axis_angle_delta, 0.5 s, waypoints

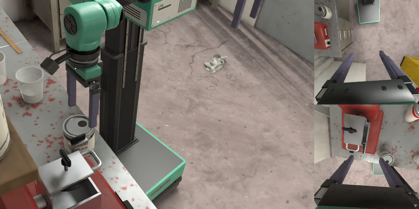R 296 -525 1106, 5 -9 -99, -99 12 -6, 80. L 414 -80 1261, 0 0 -100, 0 100 0, 80. Camera 795 -903 1710, -45 59 -67, 72 68 12

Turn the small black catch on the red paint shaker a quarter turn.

right position: -1.4 2.1 1.6; rotation: -0.74 -0.67 -0.01 1.9
left position: 0.0 0.0 0.0; rotation: -0.67 -0.74 -0.01 0.2
